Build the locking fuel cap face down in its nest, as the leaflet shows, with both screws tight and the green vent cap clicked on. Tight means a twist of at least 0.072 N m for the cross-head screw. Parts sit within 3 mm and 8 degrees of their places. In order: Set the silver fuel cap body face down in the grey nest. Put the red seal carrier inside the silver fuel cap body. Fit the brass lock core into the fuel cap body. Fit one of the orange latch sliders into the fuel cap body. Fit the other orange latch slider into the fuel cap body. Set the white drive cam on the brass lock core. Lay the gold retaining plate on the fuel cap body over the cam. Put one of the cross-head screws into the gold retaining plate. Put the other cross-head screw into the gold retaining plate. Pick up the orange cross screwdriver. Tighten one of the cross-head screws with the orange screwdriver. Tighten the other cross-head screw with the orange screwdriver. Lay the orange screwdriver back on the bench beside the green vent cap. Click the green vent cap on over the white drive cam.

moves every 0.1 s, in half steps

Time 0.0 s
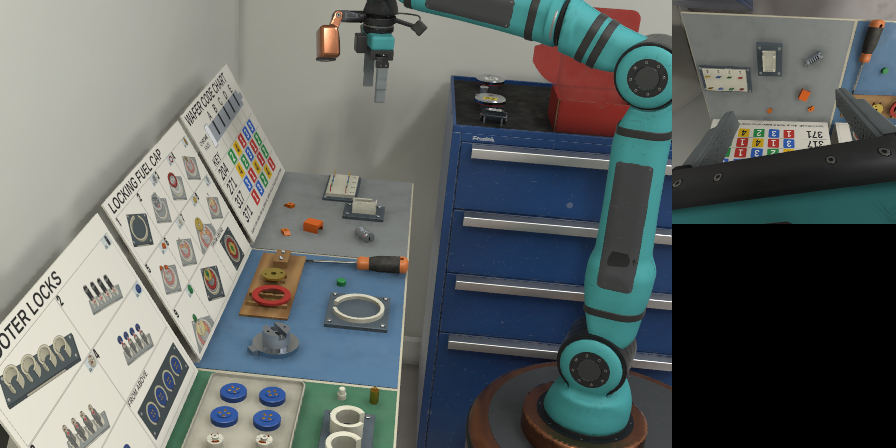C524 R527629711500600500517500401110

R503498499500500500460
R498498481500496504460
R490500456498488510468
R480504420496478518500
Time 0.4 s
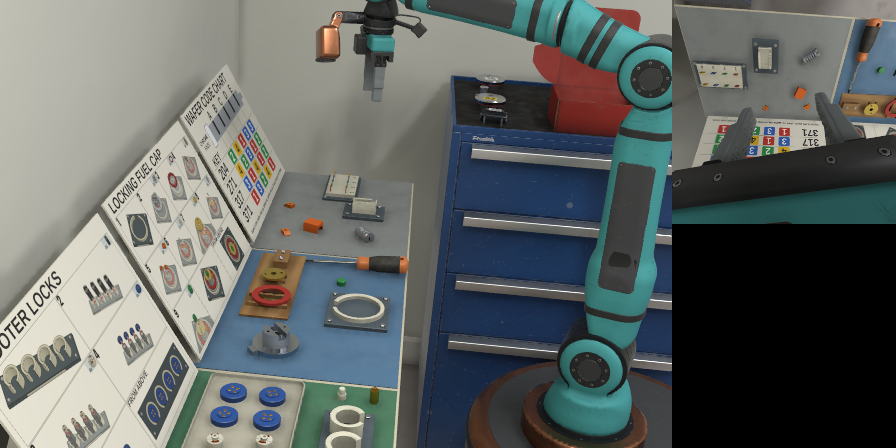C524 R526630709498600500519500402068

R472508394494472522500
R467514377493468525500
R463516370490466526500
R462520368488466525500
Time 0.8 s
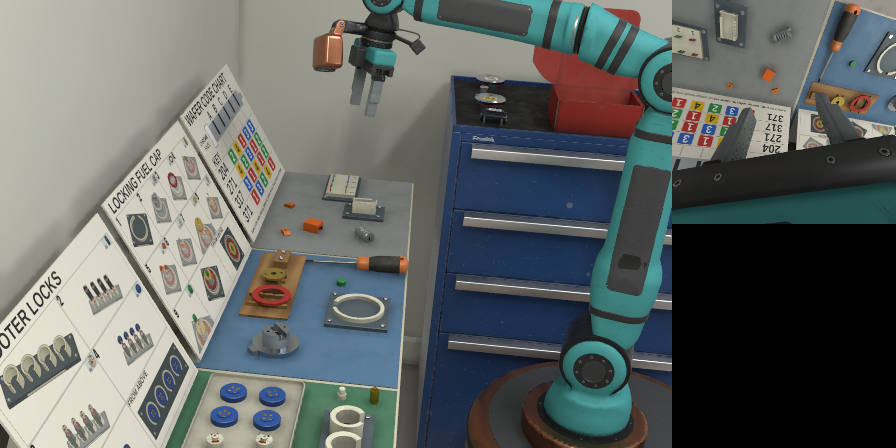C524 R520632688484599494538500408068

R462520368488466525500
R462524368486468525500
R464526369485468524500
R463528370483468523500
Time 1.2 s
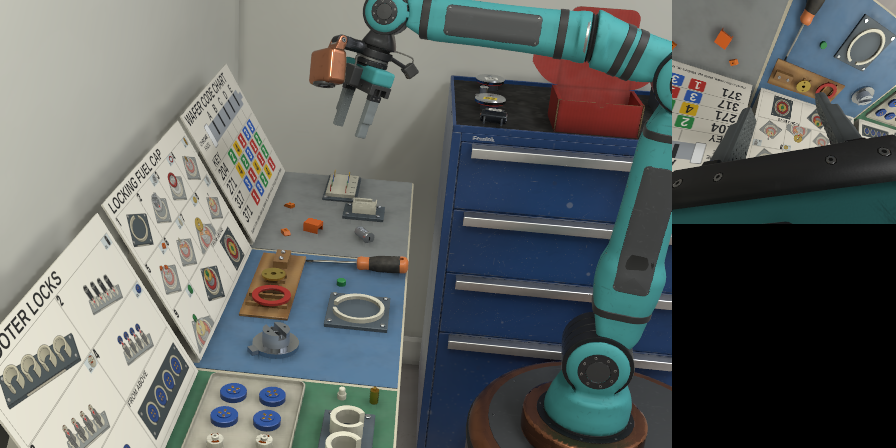C524 R514636668475595484553500415068

R463532370483468523500
R465534371481468522500
R465536371482468520500
R464538373480468519500
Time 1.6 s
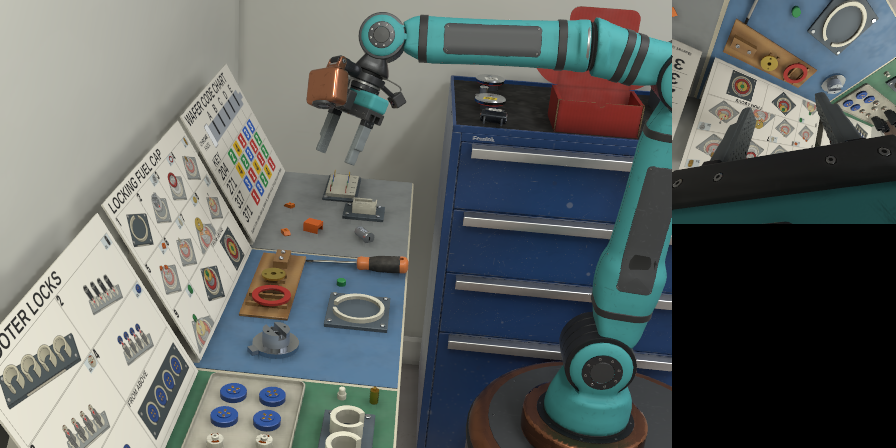C524 R507643644467589468570500428068

R463542375481470518500
R465546376479470517500
R466548378479470517500
R465552380480470515500
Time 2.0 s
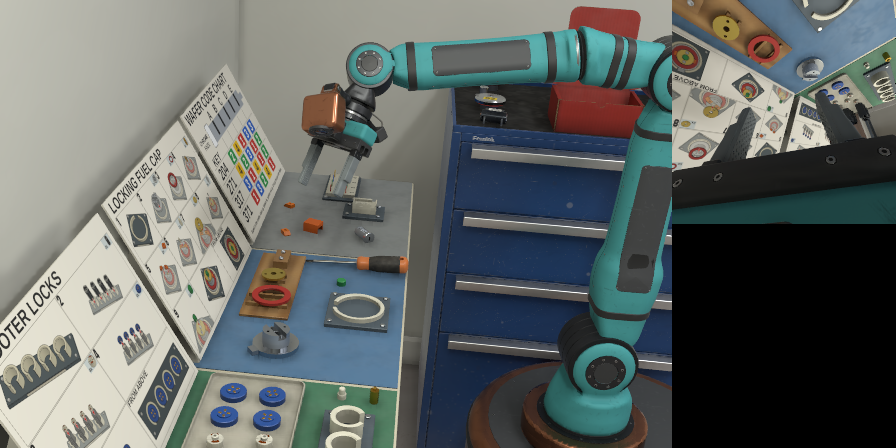C524 R501651623466581453581500442068

R466556383480472515500
R467562386479472512500
R468566388480474510500
R471568396481476509500
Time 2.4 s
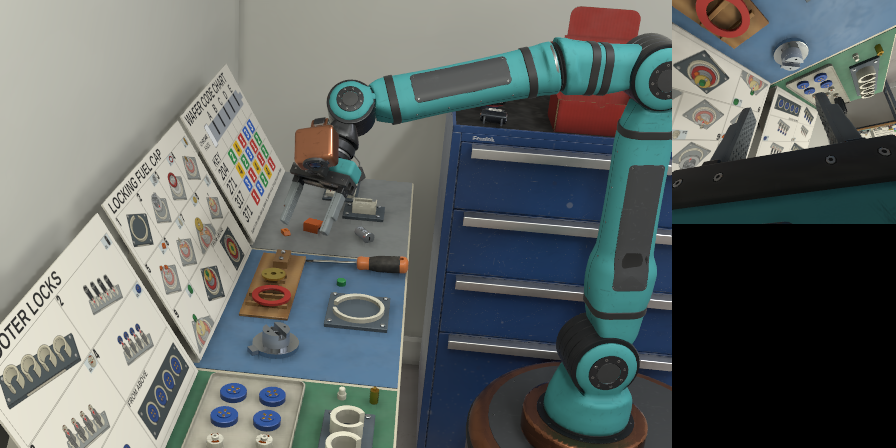C524 R495661604470573439590500455068

R473568406483478508500
R476566418483480508500
R480564429486482507500
R482566439487486505500
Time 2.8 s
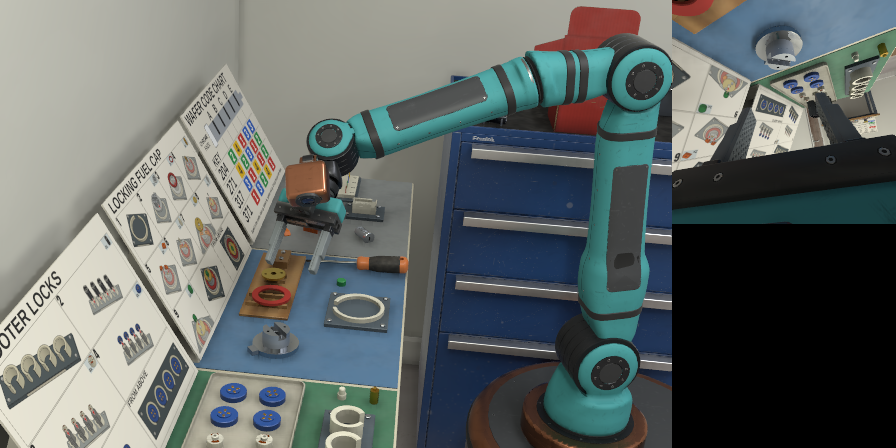C524 R491672591474567431594500465068

R484566444489488504500
R485566451490490502500
R487564457492490503500
R493548468
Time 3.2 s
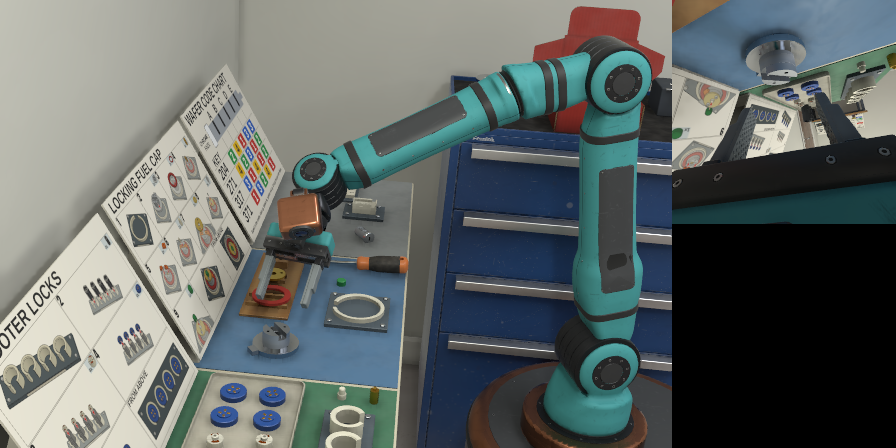C524 R488685581478562425596500472068

R498526481497496501500
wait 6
R502496501
hold
hold
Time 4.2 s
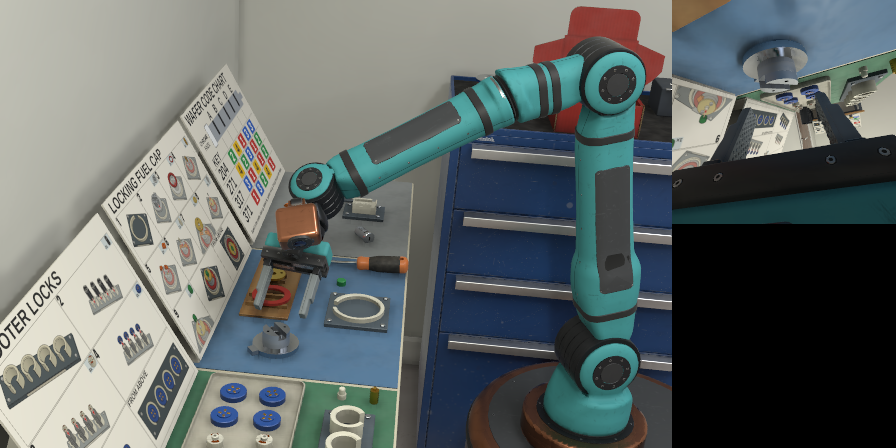C524 R488687580479562424596500473068

hold
R496518489
R492540479
R492558474
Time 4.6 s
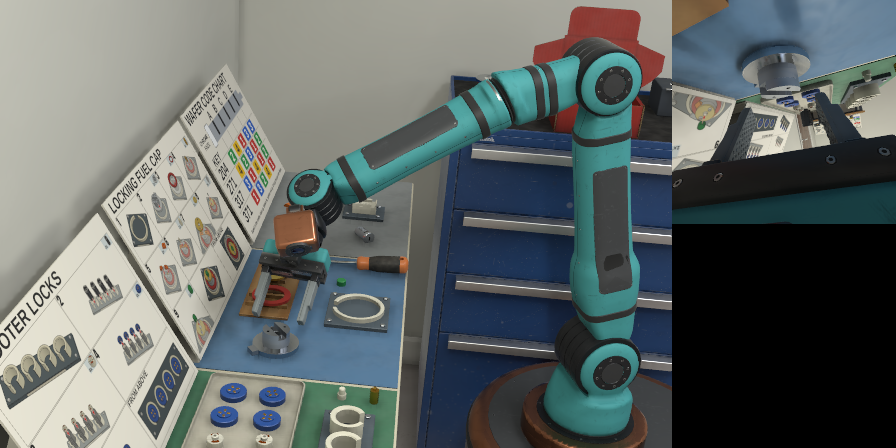C524 R487691578479562424596500473068

R494556480
R501538489
hold
R502502501
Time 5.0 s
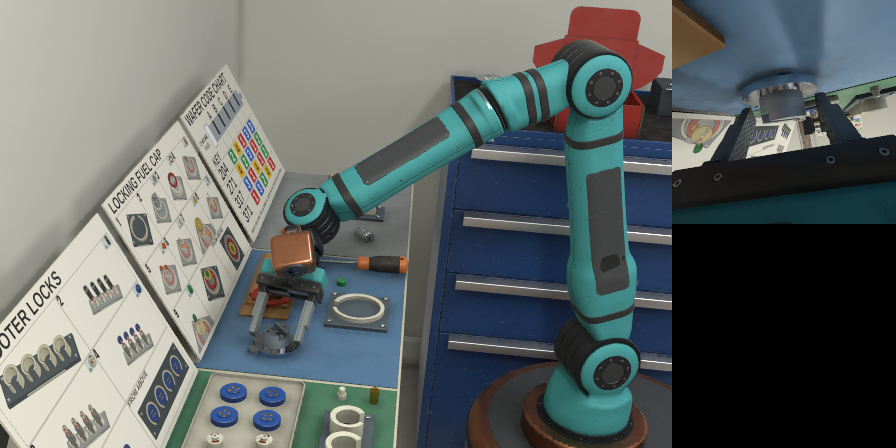C524 R486697576479562424596500473068

hold
hold
R500496500498500499465
hold
hold
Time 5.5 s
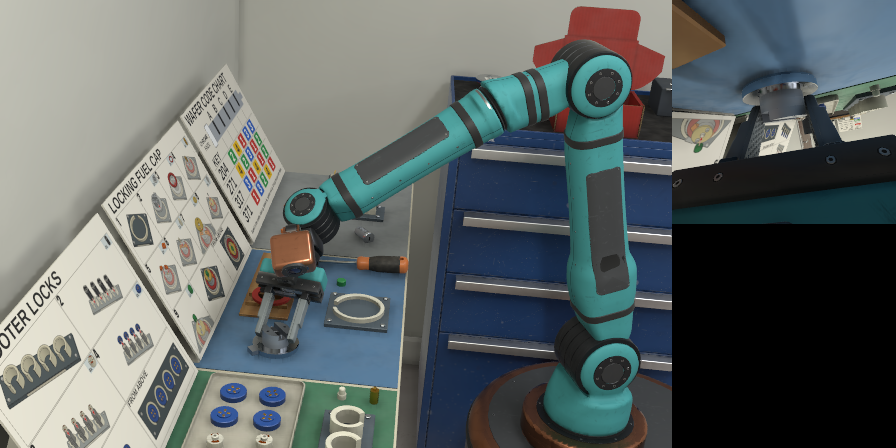C524 R486697576479561424596500473045

R502498501
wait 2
R508474506500504500500
R516450514500508500500
R534424531499520502500
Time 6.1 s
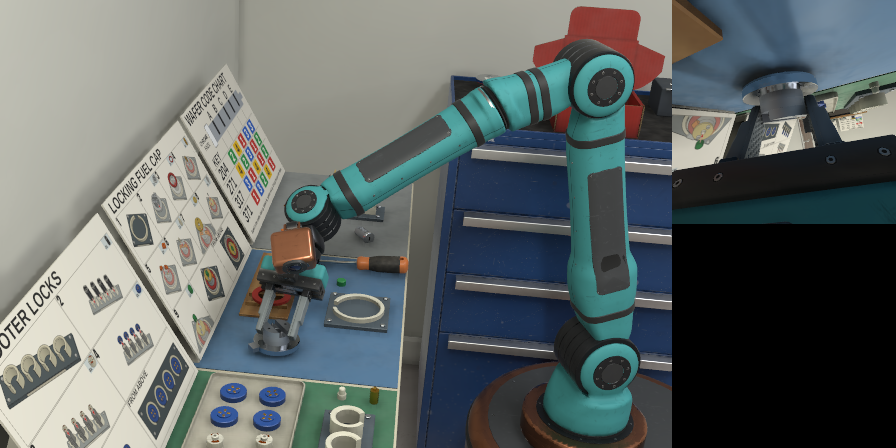C524 R487694577478562424596499471045

R552418549499530502500
R568432562499540502500
R575450570500544500500
R579472572500544500500
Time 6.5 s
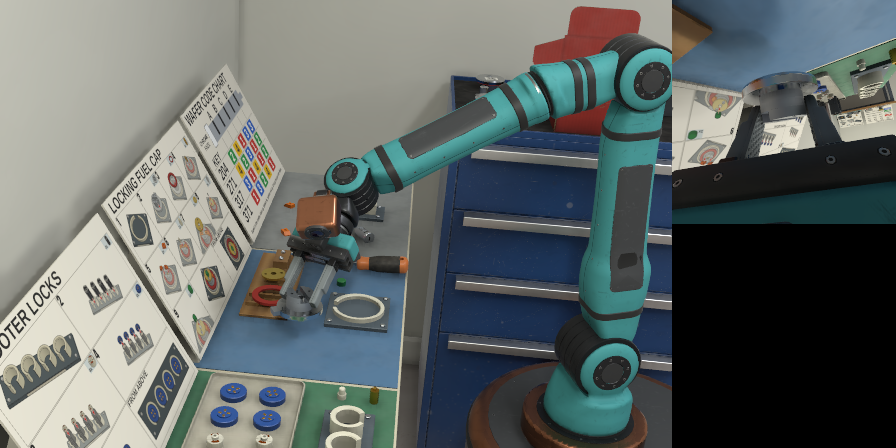C524 R495684584465561429590500456045

R580486575500544500500
R584502576500546500500
R583516578500544500500
R575528570500540500500
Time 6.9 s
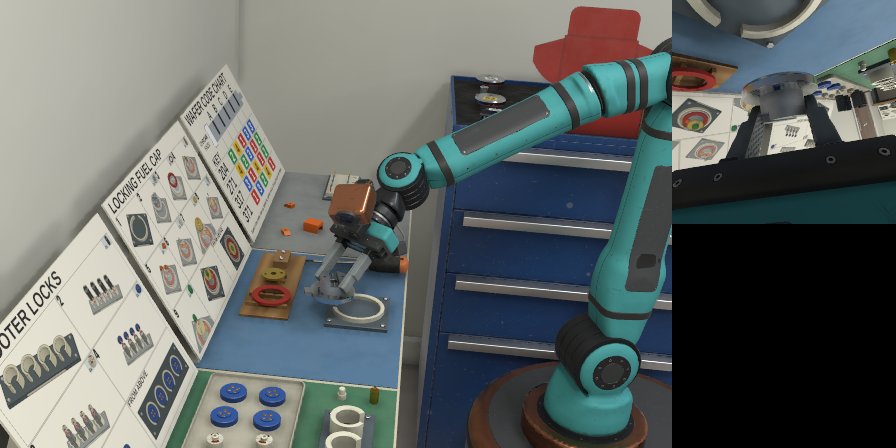C524 R510682598446561442573499431045

R563536560501534498500
R548542544501526498500
R536540532503518499500
R522528519
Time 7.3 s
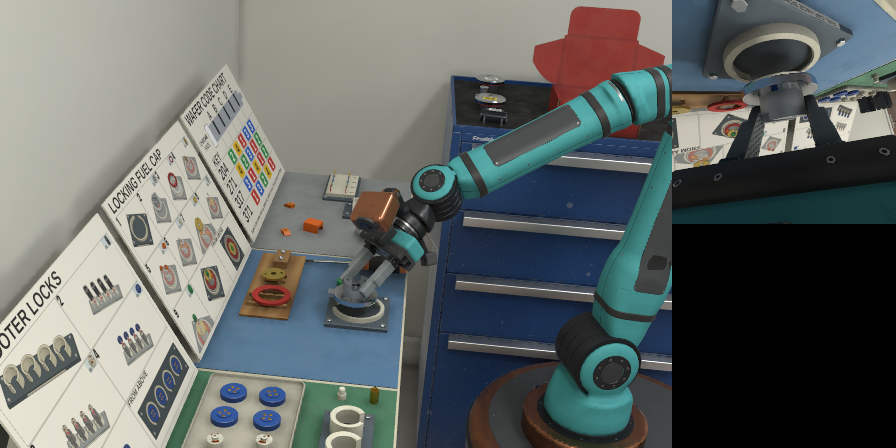C524 R519689607437561452560499420045

hold
R504502502
hold
hold
R502504501
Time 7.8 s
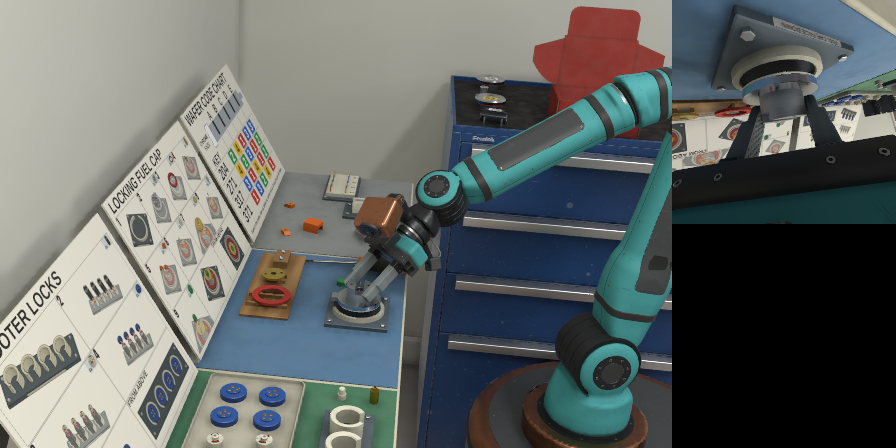C524 R520691608436562454559500419045

R503510499
R503514499
R503512499
R502510501
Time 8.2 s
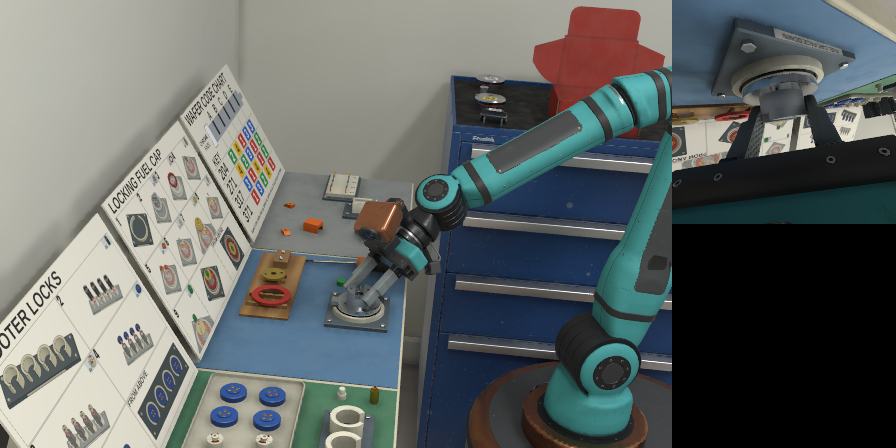C524 R520693608436562454559500419045

R502510501
hold
hold
hold
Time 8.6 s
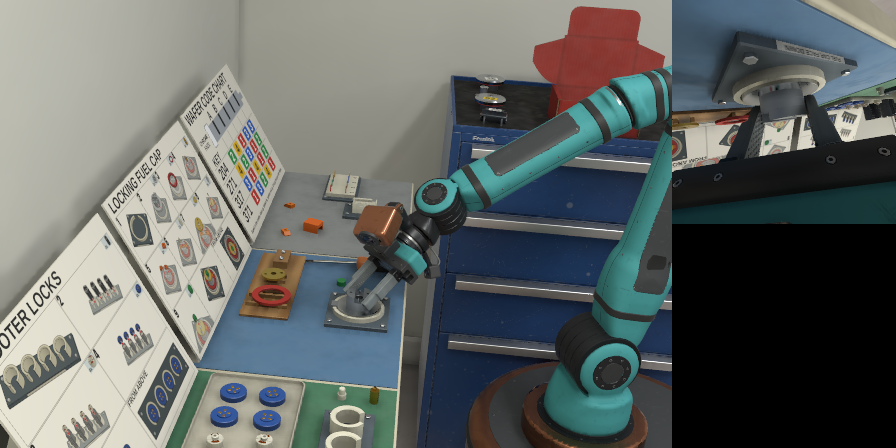C524 R520695608436562454559500419045

hold
R502498501500500500514
hold
hold
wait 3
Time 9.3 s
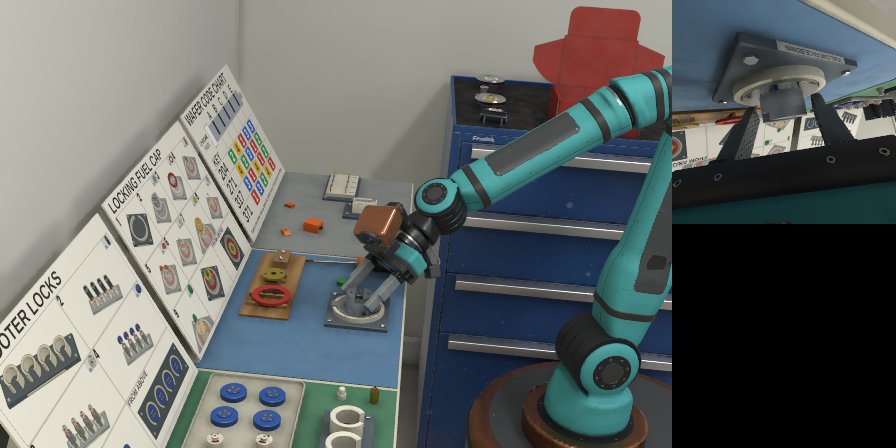C524 R520695608437562454559500419059

R499472502
R490446502499498502500
R462430511499490502500
R429436520499482502500
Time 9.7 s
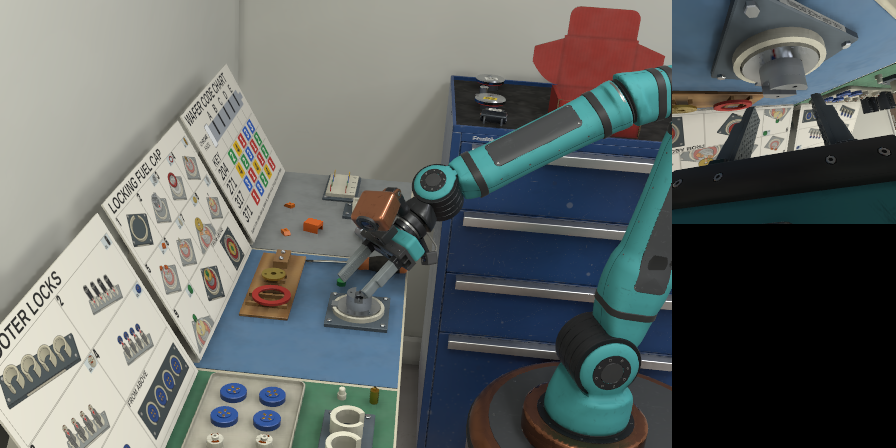C524 R517687609437561452561500421059

R399456528497476501500
R385472530497474503526
R381490533497472503500
R384502532497474505500
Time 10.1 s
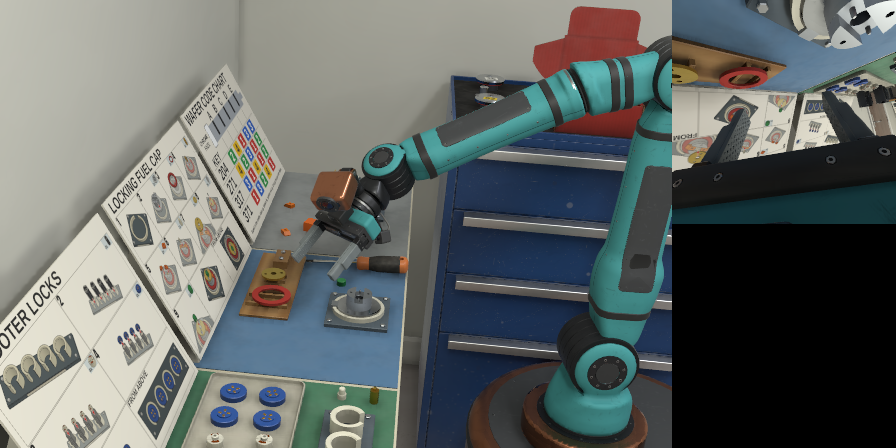C524 R498683614445560442573499431085

R398516530498478504500
R419522522498484504500
R452518513499490502500
hold
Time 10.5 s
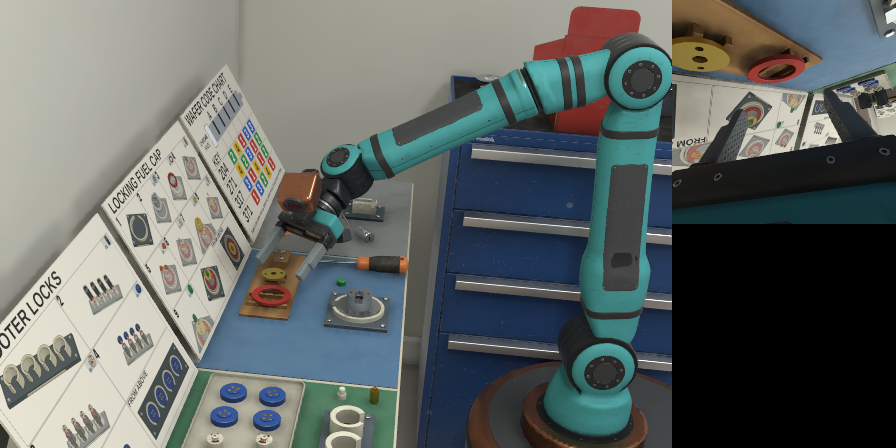C524 R484687617450559436579500439085

hold
hold
R500498500
hold
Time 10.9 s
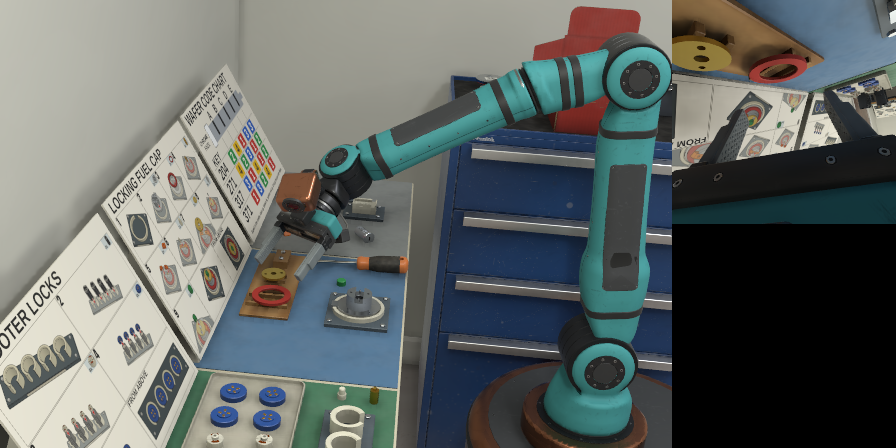C524 R484686617450559436579500439085

hold
R492518488
R486540478
R482558476
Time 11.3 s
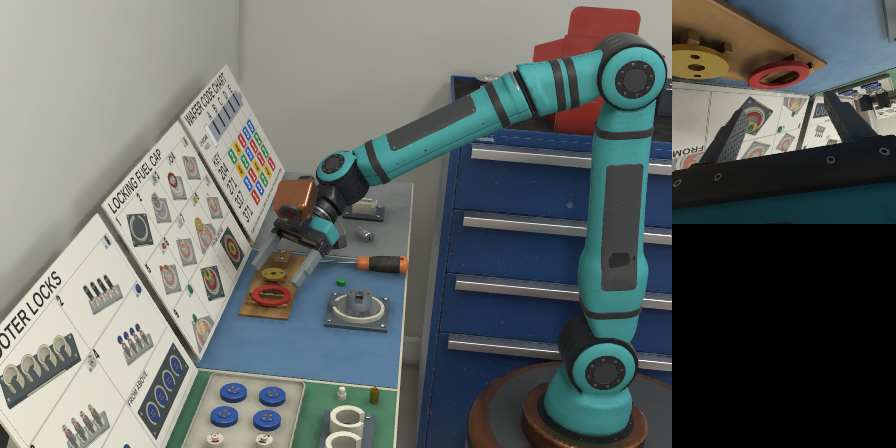C524 R483689616450559436579500439085

R488556483
R495538491
hold
hold
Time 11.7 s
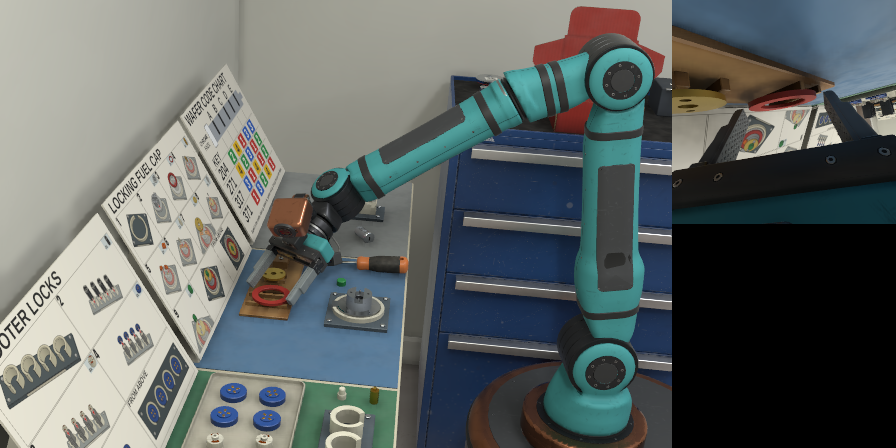C524 R481697614450559436579500439085

hold
R502498501500500500472
hold
hold
hold
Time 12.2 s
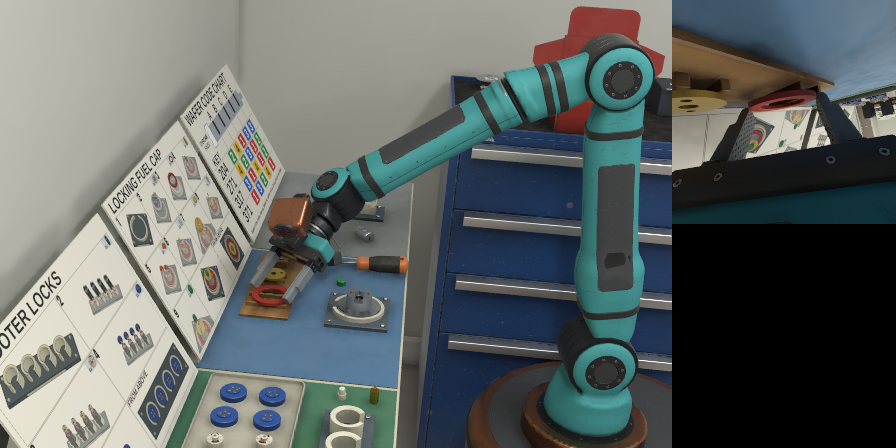C524 R481697614450559436579500439069

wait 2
R509476500500502500500
R519454498500506500500
R545434494500514500500
R569432490500522500500
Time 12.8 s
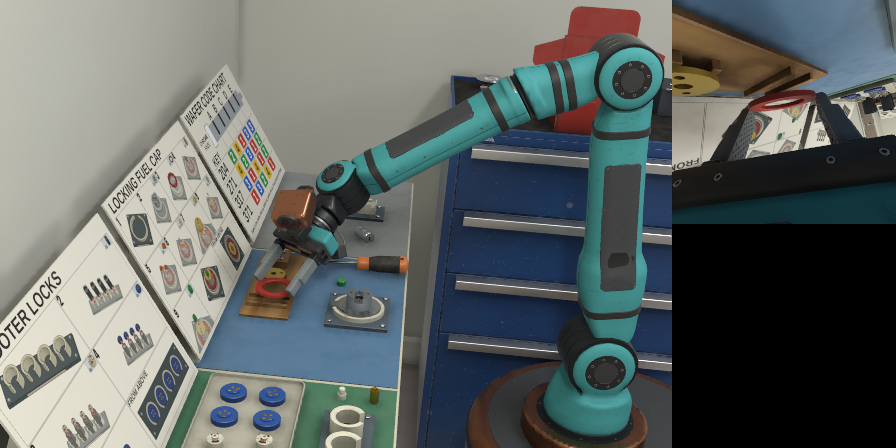C524 R483693614449559437578500437069

R592442487500530500500
R603458486500534500500
R611476485499534502500
R612492486499534502500
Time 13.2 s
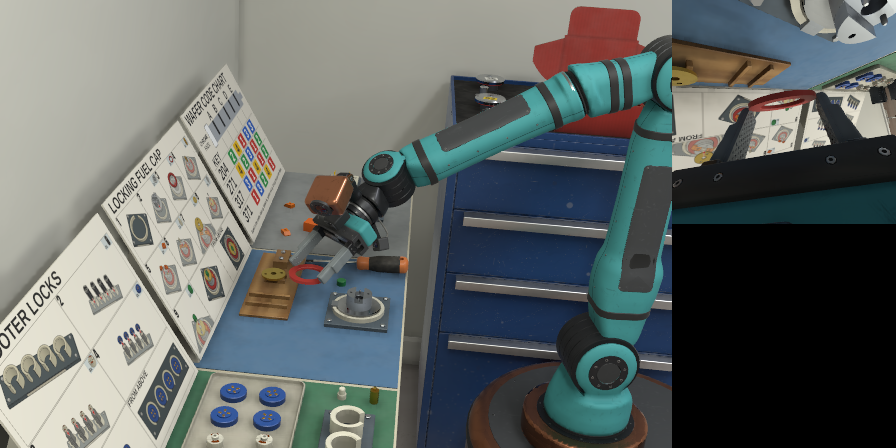C524 R500684611438559448564500423069

R608506486500532500500
R598514488500528500500
R579522491500522500500
R559524492500516500500
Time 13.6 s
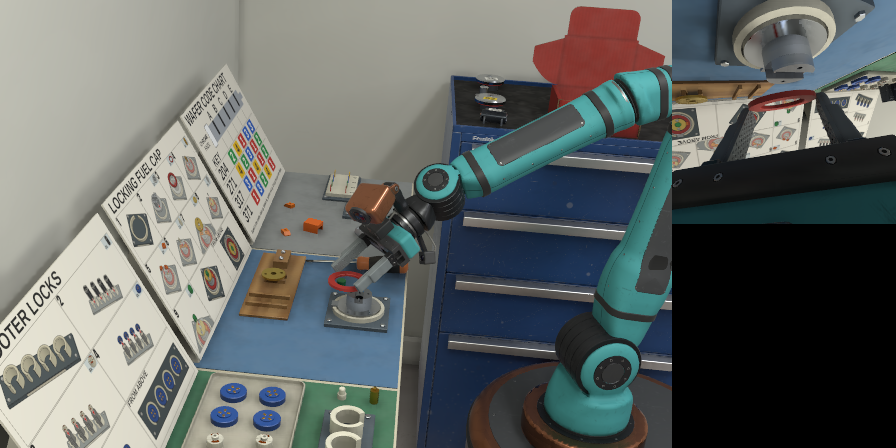C524 R515685609430558458551500414069

R535518496
hold
R504502500
hold
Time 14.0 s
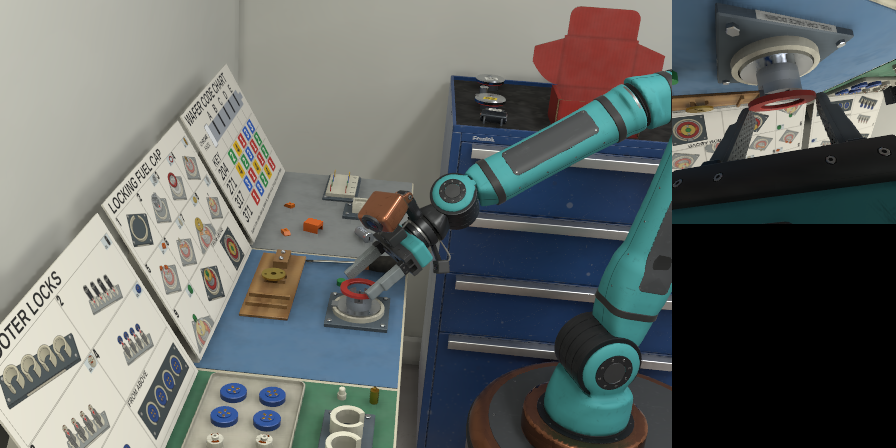C524 R521688609428558462546500411069

hold
R503502499
R503508499
R503518499502500501500
R500526500
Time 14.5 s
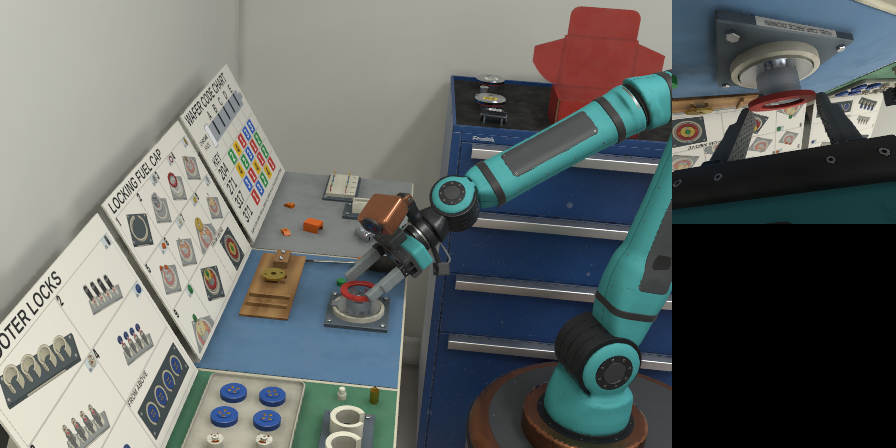C524 R521690608428558462546500411069

R500532500
R500534500
R502524501
hold
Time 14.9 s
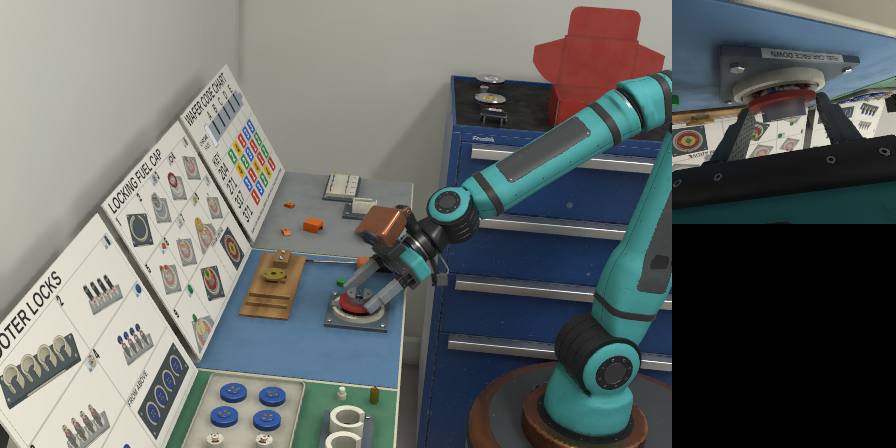C524 R521695608428558463546501411069

hold
hold
R502498501500500500514
hold
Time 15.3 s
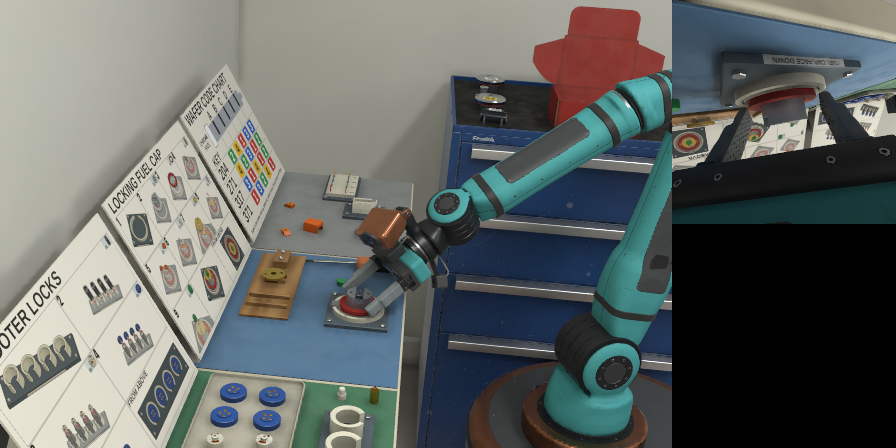C524 R521696608428558463546501411083

hold
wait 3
R501470498
R503442488501496498500
R508422455502486496500
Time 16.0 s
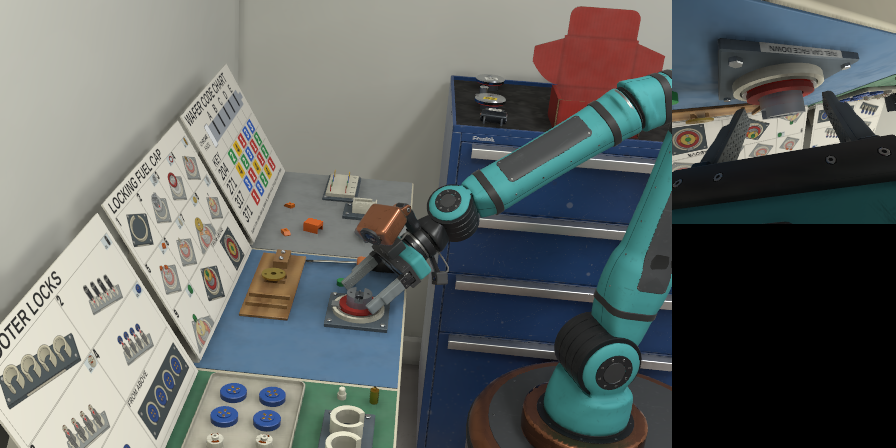C524 R520692608428559462547500412083

R512426417503474495500
R512442384503466493500
R513460367503462493460
R517474358505460494460
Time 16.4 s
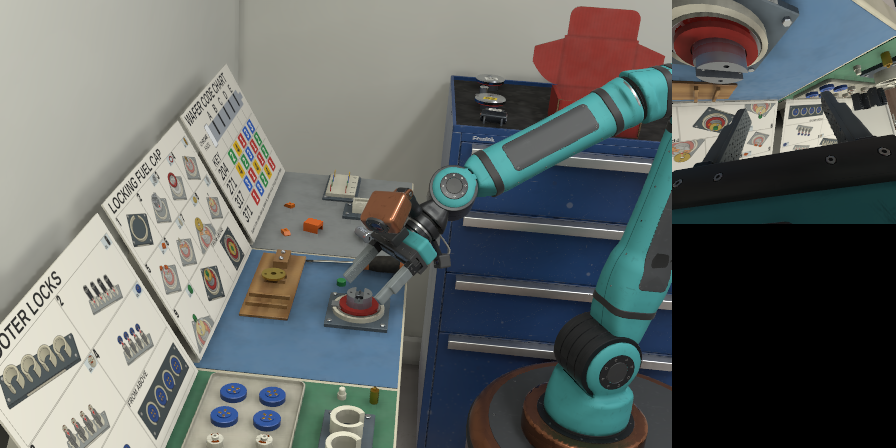C524 R522682592437562453561501420069

R519484354505460494460
R519492354505460494464
R518498356503460493500
R519506359503462493500
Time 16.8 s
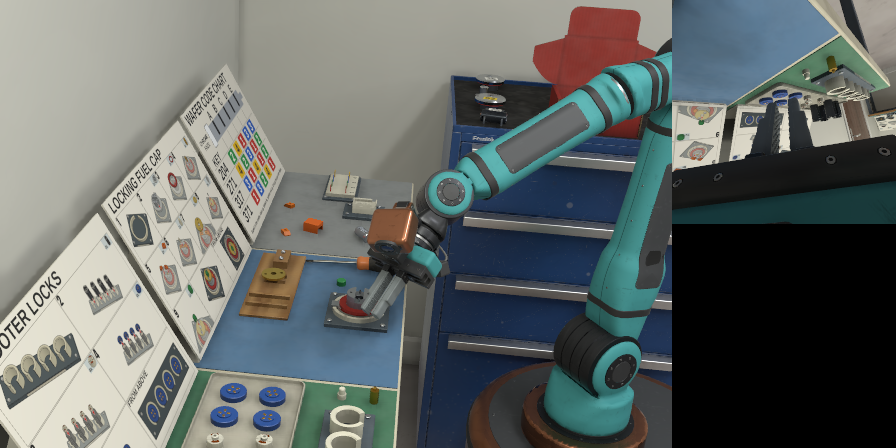C524 R525680568452566443577501436011

R518512365504464495500
R516518384503468497500
R512520407503474497500
R509514442
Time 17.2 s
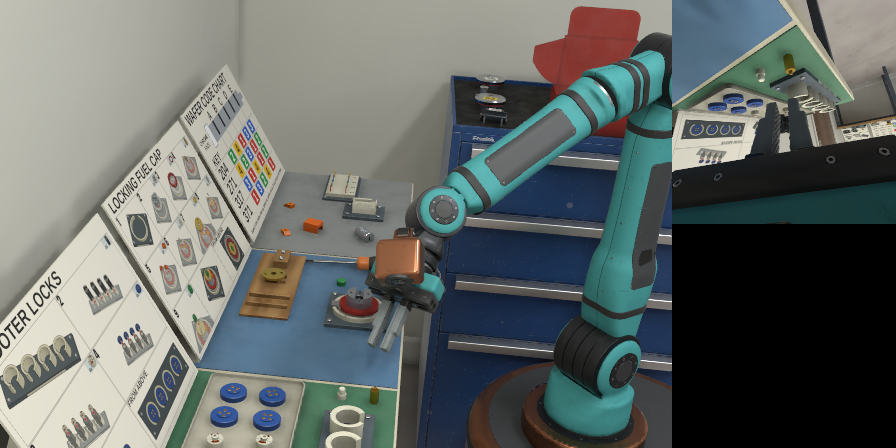C524 R527683549463569438586501450011

hold
hold
hold
hold
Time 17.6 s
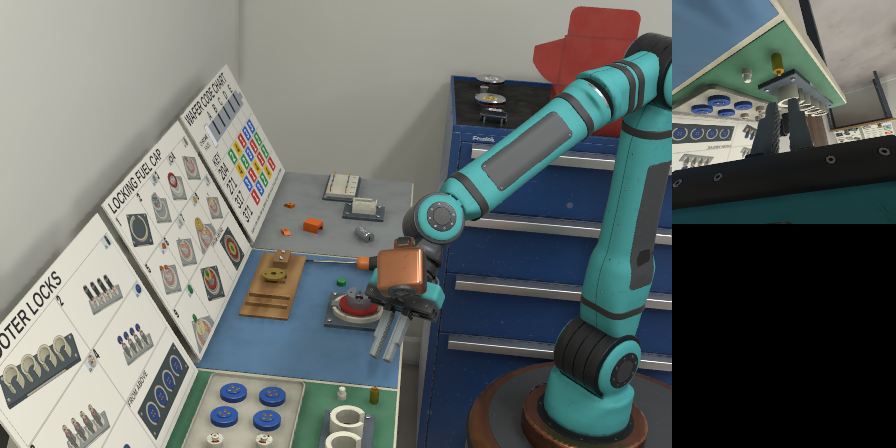C524 R528684544467570437589500454011

R494520489
R490542480
R489560477
R494556484
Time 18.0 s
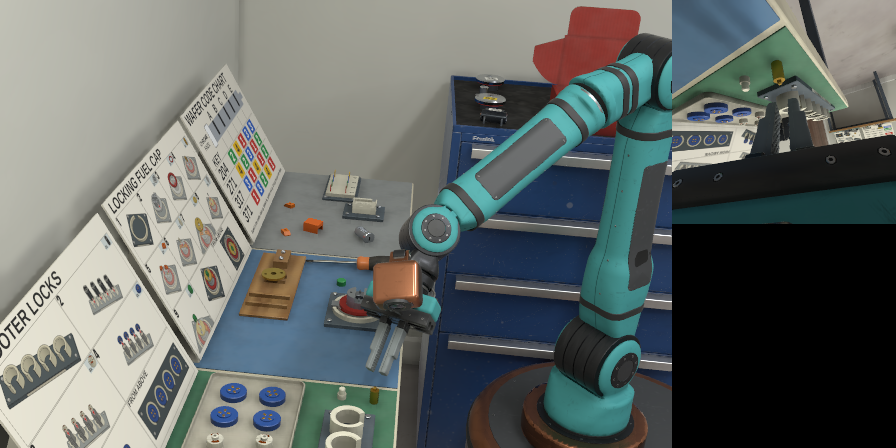C524 R526690541467570436589500454011

R498536495
hold
hold
hold
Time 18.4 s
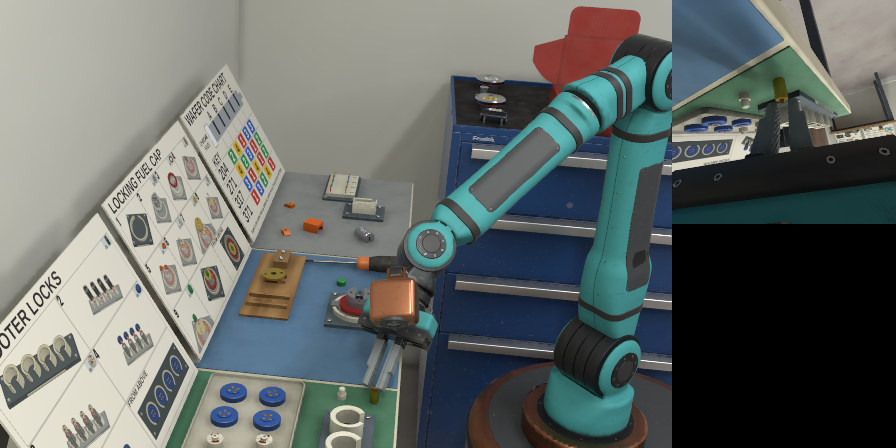C524 R526695540467570436589500454011

R502498501498500499489
hold
hold
hold
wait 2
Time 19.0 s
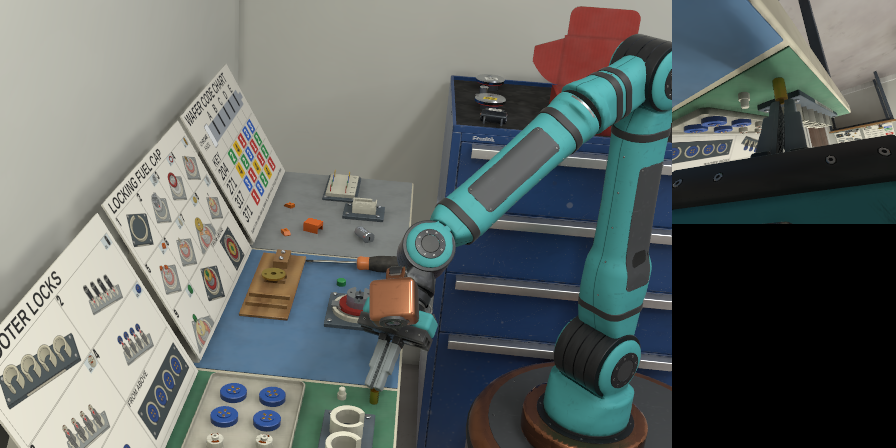C524 R526695540467569436589499454003

R501474512500506500500
R499452526500514500500
R496430556499530502500
R494426585499544502500
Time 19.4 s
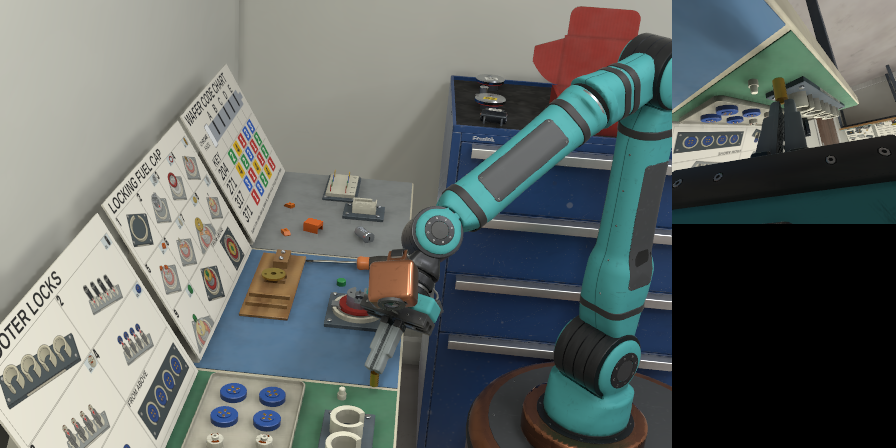C524 R525688545461569439584499445003

R491436604499554502500
R492450613500558500500
R491466615502560501500
R491476619502560501500
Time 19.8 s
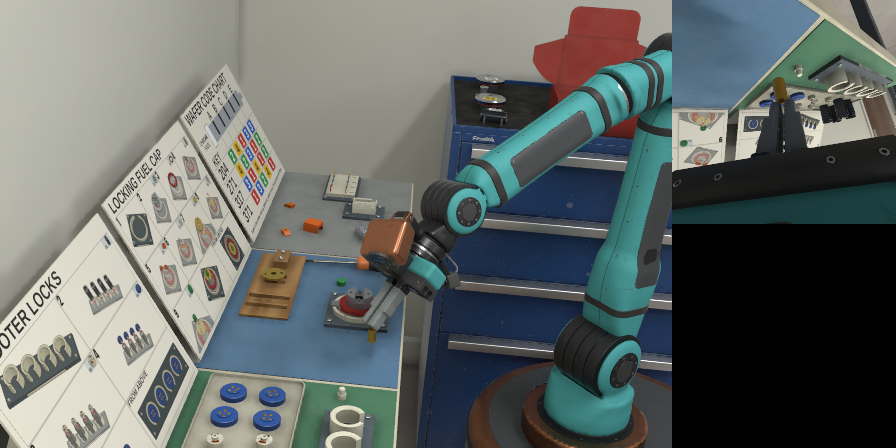C524 R524680564444569455561499421003

R489482623502562501500
R490490630500564500500
R490498636500566500500
R491504639502568501500
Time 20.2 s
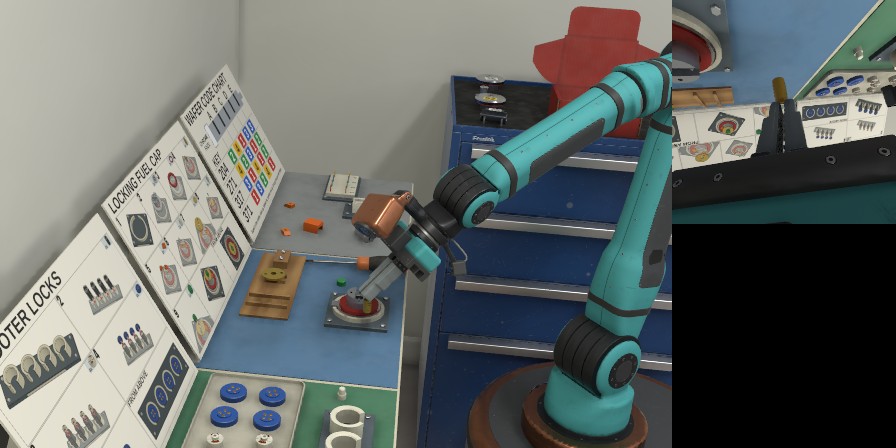C524 R522678585432569478529498404003

R491512633502564501500
R493518614502554501500
R495520592502542501500
R497524573503534499500
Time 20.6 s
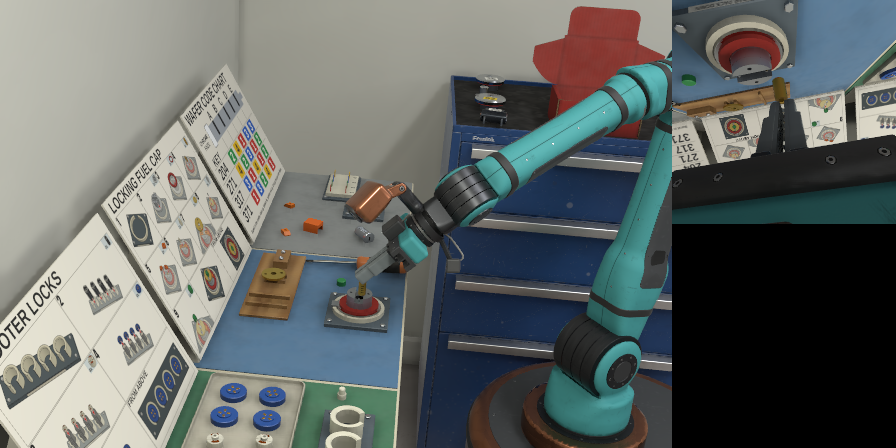C524 R520681604428569499499498400003

R499522555503524499500
hold
R500506513
hold
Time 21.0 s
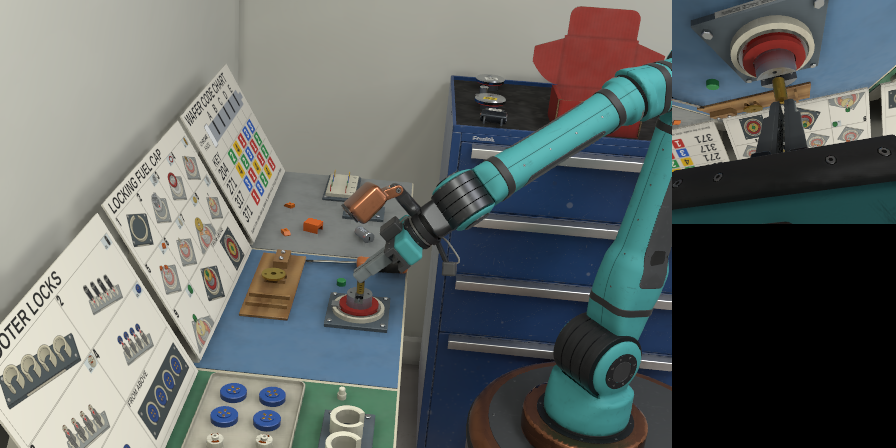C524 R520684609428569506491499400003

hold
hold
R502506501
R502514501
R500516500499502497500
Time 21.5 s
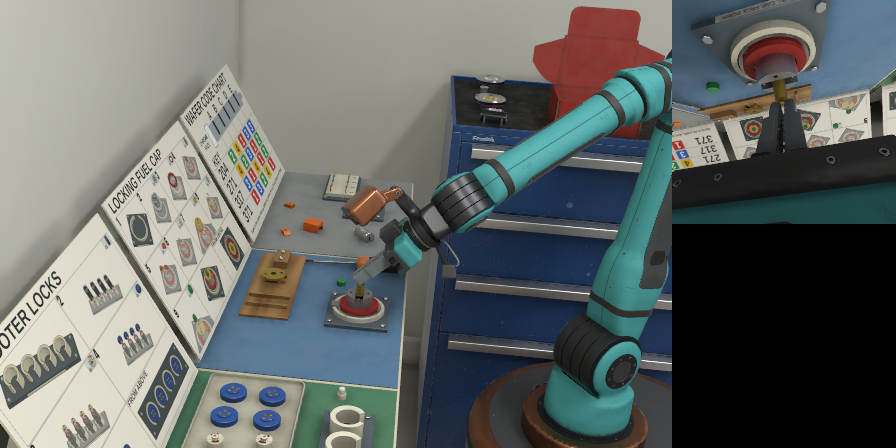C524 R520686609428569506491499400003

R500514500
R502508501
R502502501500500500500
hold
R502498501
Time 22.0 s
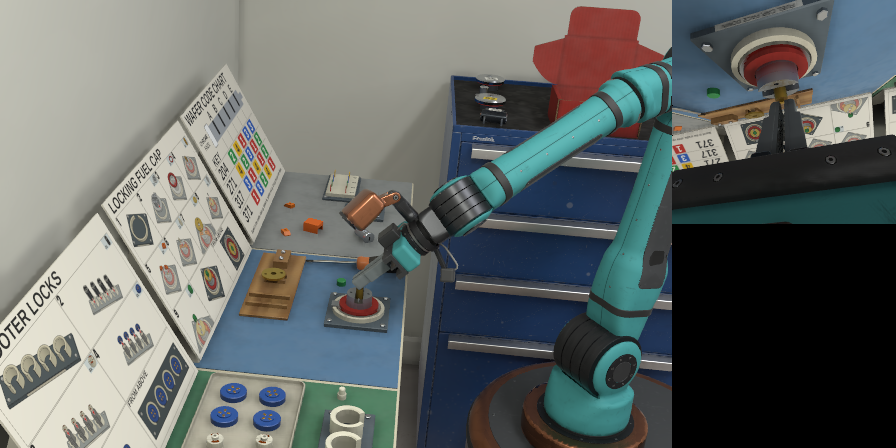C524 R520687609429570506490499400003

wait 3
R502506501
R502514501
R502520501
R502520501
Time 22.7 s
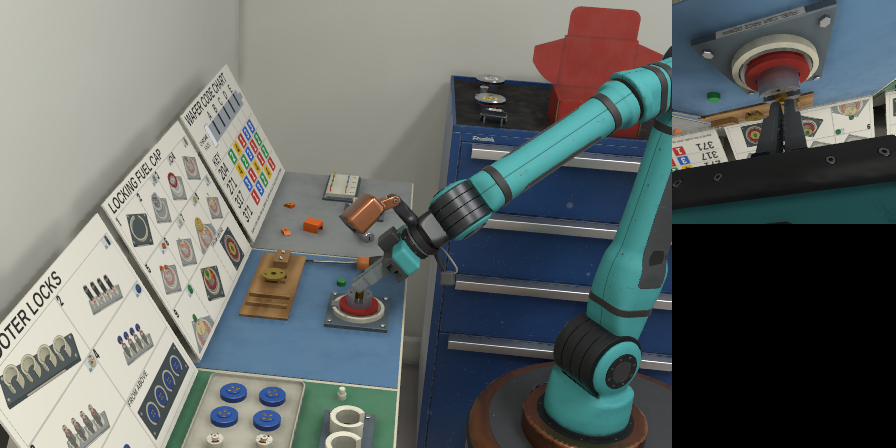C524 R520689609429570506490499400003

R503514499
hold
hold
R502498501
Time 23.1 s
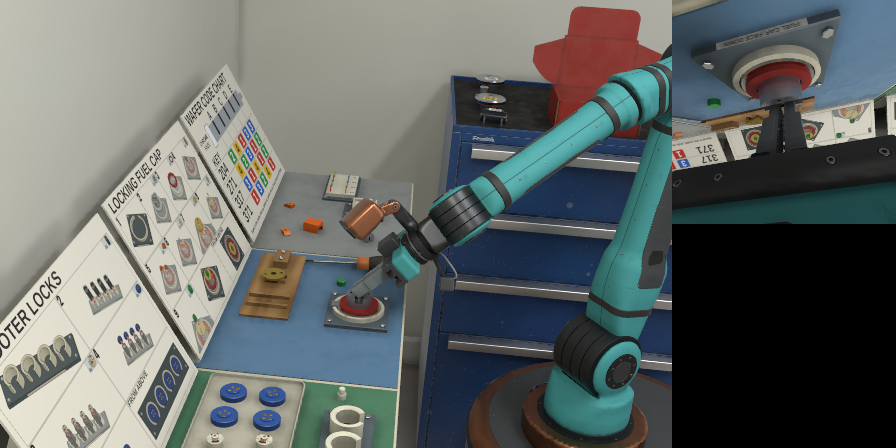C524 R520691609429570506490499400003

hold
R502498501500500500510
R502498501499500502505
hold
R502498501
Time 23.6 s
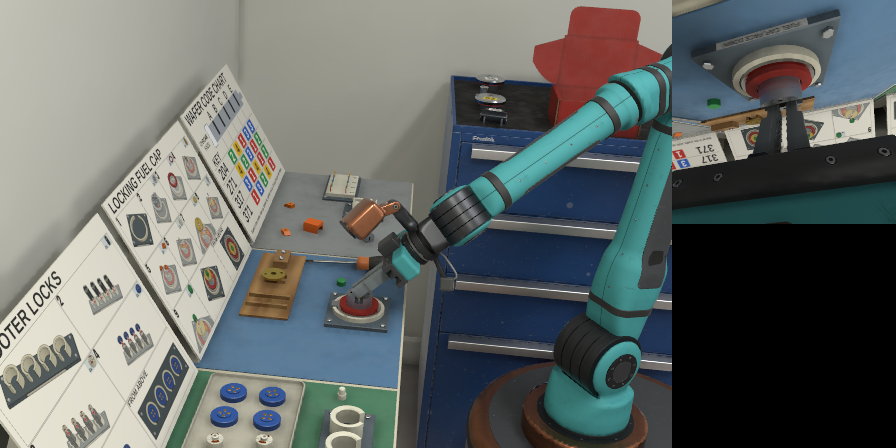C524 R520691609429570506490499400007

hold
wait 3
R496484514502488496500
R492472527502478492500
R488468541501470489500
